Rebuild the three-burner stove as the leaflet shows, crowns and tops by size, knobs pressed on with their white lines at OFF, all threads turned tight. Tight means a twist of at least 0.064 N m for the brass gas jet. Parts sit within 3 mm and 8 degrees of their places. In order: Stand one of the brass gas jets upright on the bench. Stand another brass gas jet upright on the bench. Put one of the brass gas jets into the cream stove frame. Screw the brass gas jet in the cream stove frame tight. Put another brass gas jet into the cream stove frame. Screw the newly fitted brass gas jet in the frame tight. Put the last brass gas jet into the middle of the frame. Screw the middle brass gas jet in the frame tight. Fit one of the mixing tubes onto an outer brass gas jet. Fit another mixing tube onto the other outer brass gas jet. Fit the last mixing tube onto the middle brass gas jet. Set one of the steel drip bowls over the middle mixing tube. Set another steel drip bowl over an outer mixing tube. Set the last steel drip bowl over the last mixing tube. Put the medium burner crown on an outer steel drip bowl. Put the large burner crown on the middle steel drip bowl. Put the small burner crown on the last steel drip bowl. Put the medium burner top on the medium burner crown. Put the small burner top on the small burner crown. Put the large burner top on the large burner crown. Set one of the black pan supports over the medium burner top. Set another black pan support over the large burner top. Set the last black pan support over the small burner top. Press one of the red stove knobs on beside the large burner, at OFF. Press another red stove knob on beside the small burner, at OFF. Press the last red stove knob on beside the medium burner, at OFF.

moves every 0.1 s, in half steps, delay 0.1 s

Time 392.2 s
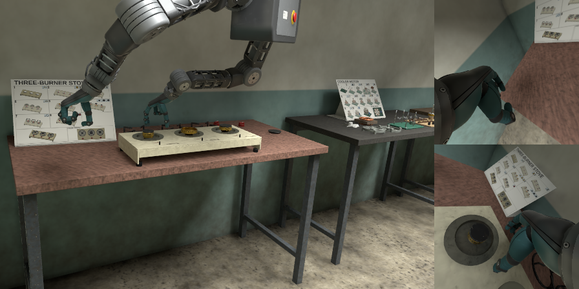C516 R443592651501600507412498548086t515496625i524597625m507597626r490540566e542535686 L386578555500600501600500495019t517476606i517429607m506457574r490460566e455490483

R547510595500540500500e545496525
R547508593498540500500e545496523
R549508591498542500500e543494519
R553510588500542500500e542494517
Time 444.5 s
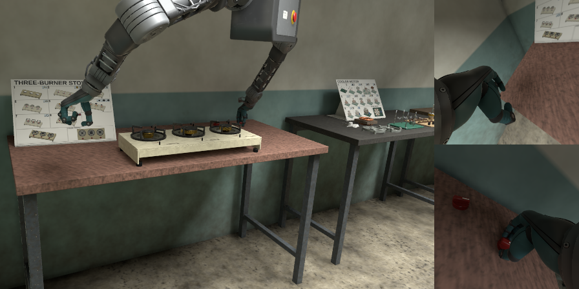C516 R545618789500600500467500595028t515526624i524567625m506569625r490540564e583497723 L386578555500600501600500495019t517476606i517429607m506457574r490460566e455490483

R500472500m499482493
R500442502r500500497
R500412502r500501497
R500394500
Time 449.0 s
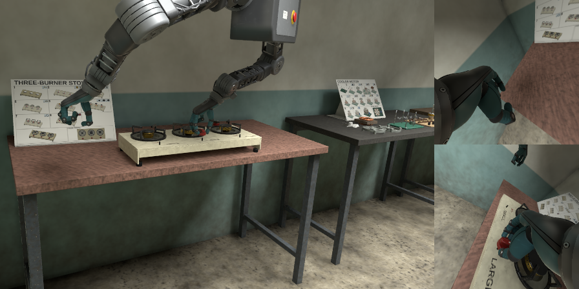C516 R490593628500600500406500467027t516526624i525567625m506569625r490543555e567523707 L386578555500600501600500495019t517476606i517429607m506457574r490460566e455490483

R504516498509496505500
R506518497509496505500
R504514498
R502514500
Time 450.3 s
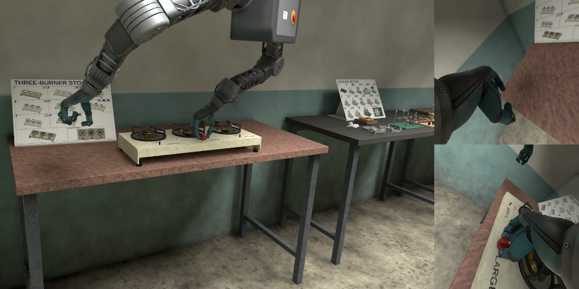C516 R491598628497600504406499465027t517526624i525567625m506568625r490543555e567525705 L387578555500600501600500495019t517476606i517429607m506457574r490460566e455490483

R500506500
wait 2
R500510500
R500516500
R500520500
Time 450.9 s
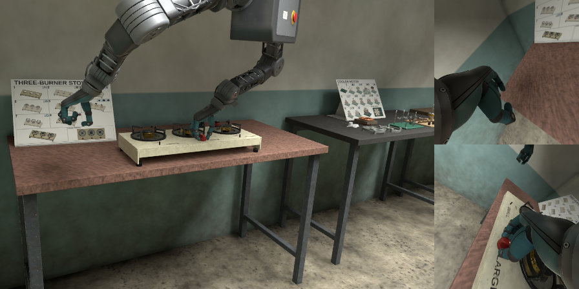C516 R491599628497600504406499465027t516525624i525566625m506568625r490543555e567525704 L387578555500600501600500495019t517476606i517429607m506457574r490460566e455490483

R500522502
R500514502
R500504502t503536487i497485496m499486495
R500496502
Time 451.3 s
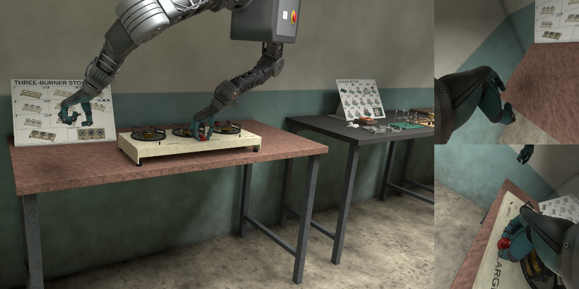C516 R491600627497600504406499465027t517524624i525565624m506567624r490543555e567525704 L387578555500600501600500495019t517476606i517429607m506457574r490460566e455490483

R500490502
R500490502
Rt502534487i497482494m500483493
hold
hold
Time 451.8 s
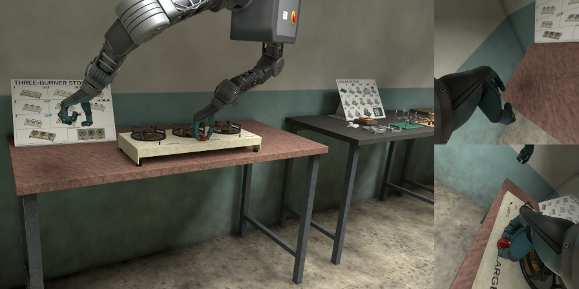C516 R491599628497600504407499465027t517526624i524567625m506568625r490543555e568525704 L387578555500600501600500495019t517476606i517429607m506457574r490460566e455490483

Rt501518495i499491497m500491497
Rt500501500i501500500m499500500
Rt500498500i500502500m499502500
Rt500497500i500504500m499504500
Rt500491499i500510500m500510500r500499502
Rt499491499i500508500m501507500r500499505
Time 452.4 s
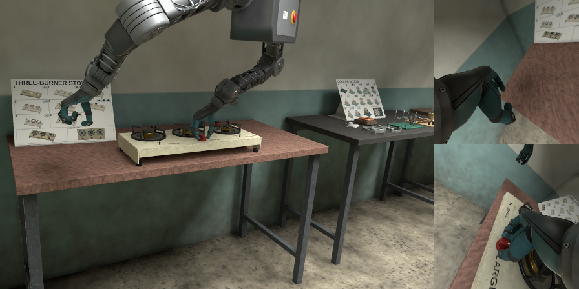C516 R491598628497600504406499465032t517522625i524569625m505570625r490543555e568525705 L387578555500600501600500495019t517476606i517429607m506457574r490460566e455490483

Rt499495500m501503500r500499505
Rt499500500i499501500r500499505
R500488500t499499500i499503500m500502500r500499505
R500462500r500499504
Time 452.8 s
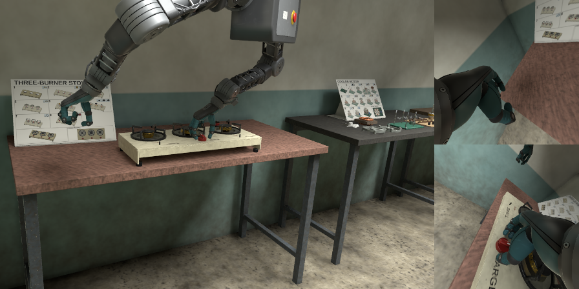C516 R491598628497600505406499465046t516515624i524577625m506577626r490542561e568525705 L387578555500600501600500495019t517476606i517429607m506457574r490460566e455490483

R500432500500496500500t499499500i500501500m500502500r500499504e493482523
R500410502500490498500e486472532
R506412519500484498500e491454547
R514428553500476498500
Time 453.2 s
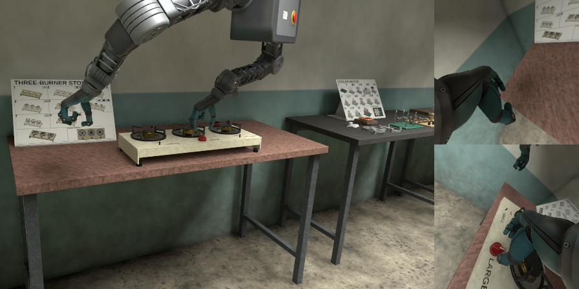C516 R491587628497600504408499462049t515515624i524579626m506579626r490541566e566522709 L387578555500600501600500495019t517476606i517429607m506457574r490460566e455490483

R524460586500472498500
R527486606500472498500
R529504611498472498500
R529508613498472498500
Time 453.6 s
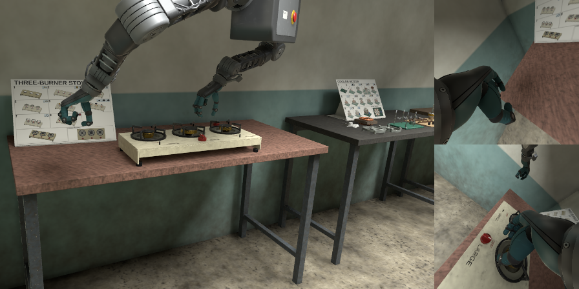C516 R495577642497600504416500446049t515515624i524578626m506579626r490541566e570504722 L387578555500600501600500495019t517476606i517429607m506457574r490460566e455490483

R529508611498474498500
R526508604500476498500
R525508594500478498500
R522508588498480498500
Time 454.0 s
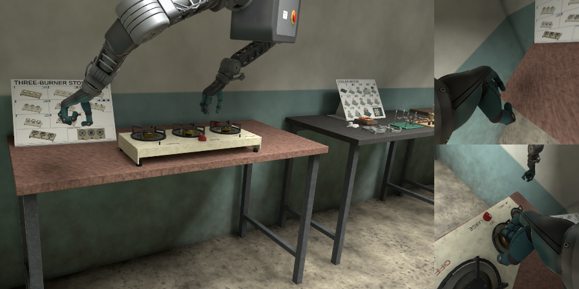C516 R500578664498600503427500432049t515515624i524578626m506579626r490541566e577484730 L387578555500600501600500495019t517476606i517429607m506457574r490460566e455490483

R522506584498480498500
R522506584498480498500
R524506588500478498500
R525508594500476500500
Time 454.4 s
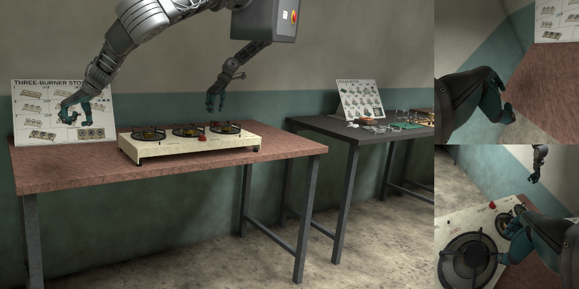C516 R505579681498600502437500423049t515515624i524578626m506579626r490541566e582475730 L386578555500600501600500495019t517476606i517429607m506457574r490460566e455490483

R526508602498474500500
R527508608498474498500
R527506612498472498500
R527510612500472500500
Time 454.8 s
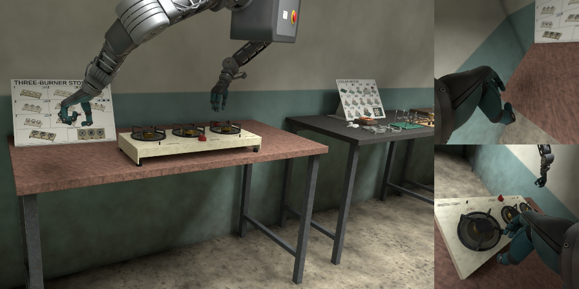C516 R510581702499600501450500413049t515515624i524578626m506579626r490541566e584472730 L387578555500600501600500495019t517476606i517429607m506457574r490460566e455490483

R527524608500470500500
R526544600500468498500e462532506
R519572576500472498500e446548506
R512590553502480498500e438560503
